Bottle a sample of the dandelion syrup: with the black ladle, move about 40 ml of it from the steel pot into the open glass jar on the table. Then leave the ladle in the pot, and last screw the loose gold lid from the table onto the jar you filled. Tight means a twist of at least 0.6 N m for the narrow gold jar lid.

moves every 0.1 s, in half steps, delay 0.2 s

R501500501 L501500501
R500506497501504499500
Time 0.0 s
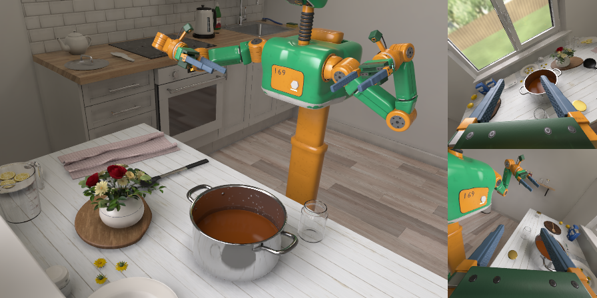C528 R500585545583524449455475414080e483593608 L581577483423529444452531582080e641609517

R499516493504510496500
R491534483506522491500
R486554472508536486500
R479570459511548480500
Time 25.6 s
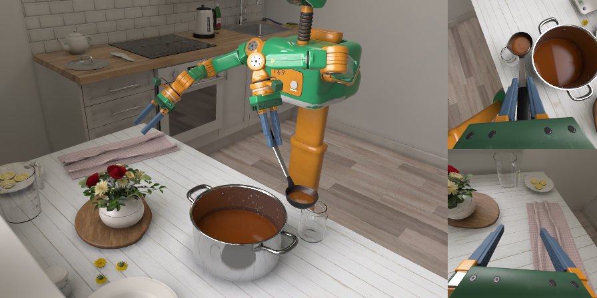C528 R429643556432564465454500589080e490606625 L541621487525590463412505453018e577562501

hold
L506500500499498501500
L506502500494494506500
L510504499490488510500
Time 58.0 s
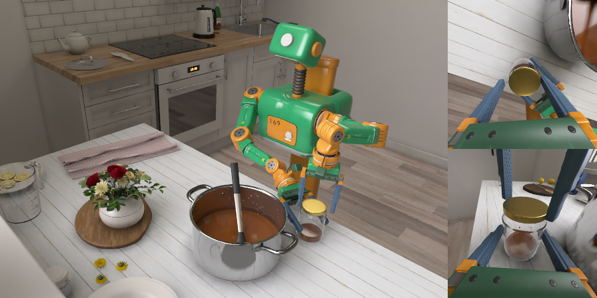C528 R572674464538531413408500460080e523652560 L570657467500600500405500530079e611612494

R487496533 L499434504e473466510
R482494544 L499430504e469460514
R478490554 L500442506500500500500e473468513
R475486560 L500462506e482478510
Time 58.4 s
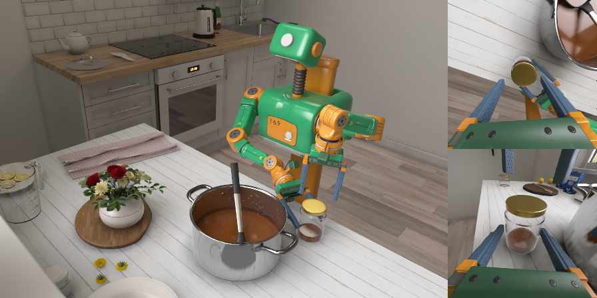C528 R568673471538531413408500460080e517656564 L570644467500600500405500530079e607606496

R475480562 L500482503e487488507
R476472561
R480474548
R487482533
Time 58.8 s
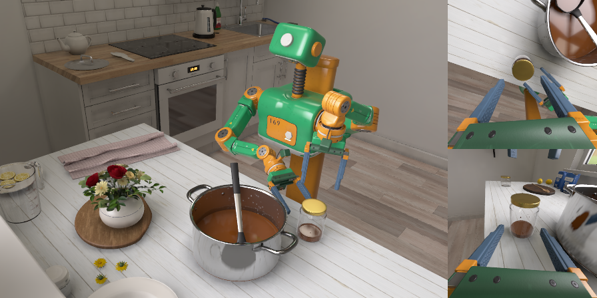C528 R563668484538531413408500460080e506658572 L570640467500600501405500530079e604603498

R494490517
R499496507
hold
hold
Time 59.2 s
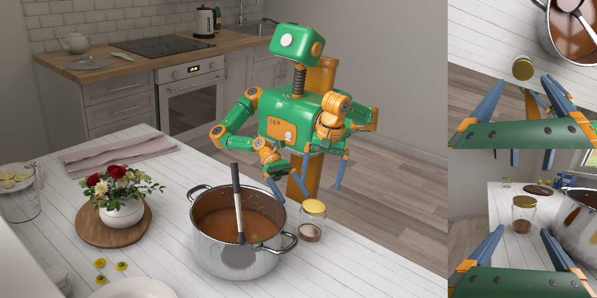C528 R562666487538531413408500460080e503658574 L570640467500600500405500530079e604603498

hold
hold
R499500501
hold
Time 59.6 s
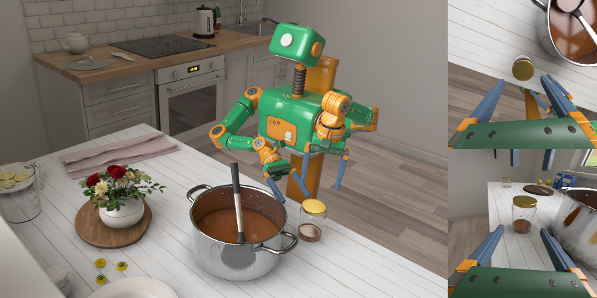C528 R562666487538531413408500460080e503657575 L570640467500600500405500530079e604603498

hold
hold
hold
hold
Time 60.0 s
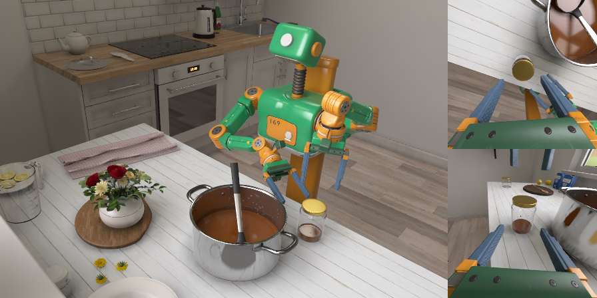C528 R561666486538531413408500460080e503657575 L570640467500600500405500530079e604603498

hold
hold
hold
hold
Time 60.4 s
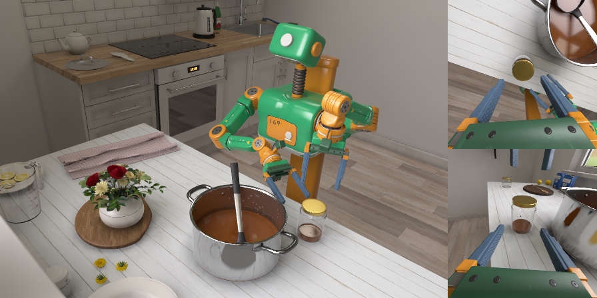C528 R561666486538531413408500460080e503657575 L570640467500600500405500530079e604603498

hold
hold
hold
hold
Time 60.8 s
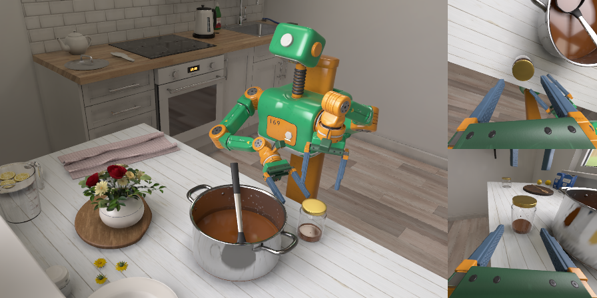C528 R561666486538531413408500460080e503657575 L570640467500600500405500530079e604603498

hold
hold
hold
hold
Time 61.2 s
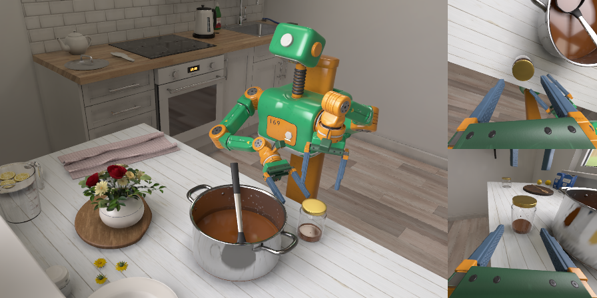C528 R561666486538531413408500460080e503657575 L570640467500600500405500530079e604603498

done
